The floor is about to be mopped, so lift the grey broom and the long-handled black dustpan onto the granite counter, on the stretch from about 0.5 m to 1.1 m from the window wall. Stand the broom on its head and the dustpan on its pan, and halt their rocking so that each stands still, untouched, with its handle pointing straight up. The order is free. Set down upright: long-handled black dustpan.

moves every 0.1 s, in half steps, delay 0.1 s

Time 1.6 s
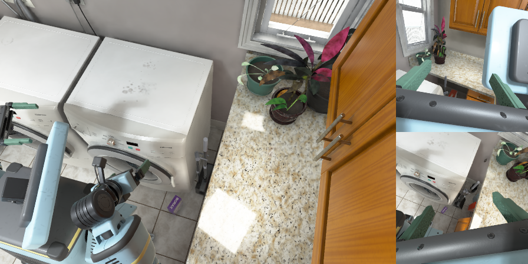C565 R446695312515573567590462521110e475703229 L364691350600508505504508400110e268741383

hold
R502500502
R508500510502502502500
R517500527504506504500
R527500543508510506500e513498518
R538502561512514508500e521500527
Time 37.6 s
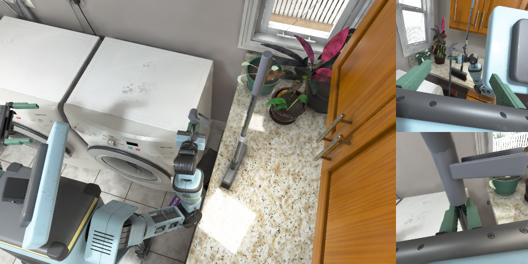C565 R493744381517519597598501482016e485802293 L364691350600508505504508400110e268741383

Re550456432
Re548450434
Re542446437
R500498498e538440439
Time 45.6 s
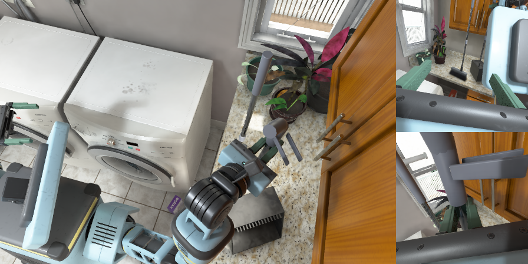C565 R542640310572519567568500427016e486701249 L364691350600508505504508400110e268741383

hold
R498498500498502500500
hold
hold
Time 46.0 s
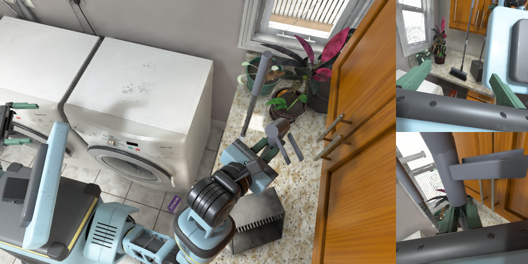C565 R543641311572520566568500426016e486701249 L364691350600508505504508400110e268741383

R496498500
R496502500
R498510498
R498514498
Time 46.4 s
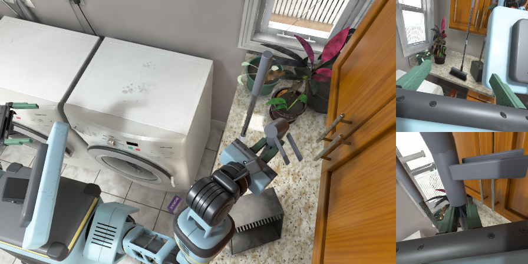C565 R542642311572519566568500426016e487703249 L364691350600508505504508400110e268741383

R498516500
R496516500
R496516500
R496516498
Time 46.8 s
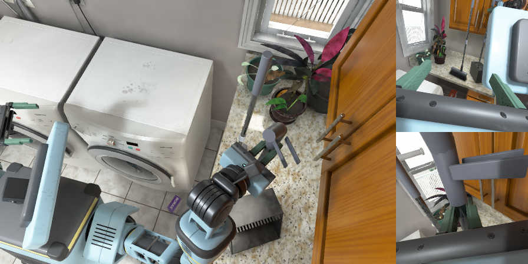C565 R542646311572519566568500426016e489707247 L364691350600508505504508400110e268741383

R494514496
R496516498
R496518498496500500500
R492518496498500500500
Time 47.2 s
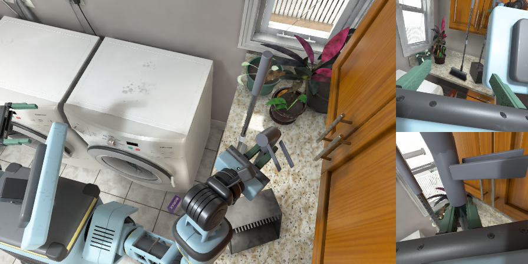C565 R539647309573517567568500426016e490709246 L363691350600508505504508400110e268741383

R490518494498500498500
R488520492
R488520492498498500500
R490518494498498500500
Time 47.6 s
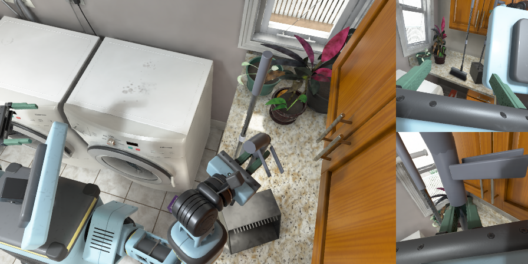C565 R534648307573514567568499426016e491713244 L363691350600508505504507400110e268741383

R496518498498500500500
R502516500
hold
R504520504500500504514
